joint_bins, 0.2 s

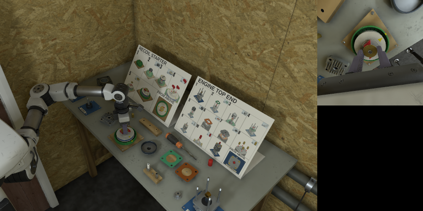R joints -43 99 82 105 79 95 -23, 717 -85 904, 0 0 -100, -64 -77 0, 35. Torso joints 547. Base. Camera 26 -820 1886, 61 46 -64, 60 -80 0

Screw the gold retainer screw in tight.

128 128 128 128 128 128 137 116 128 128 128 128
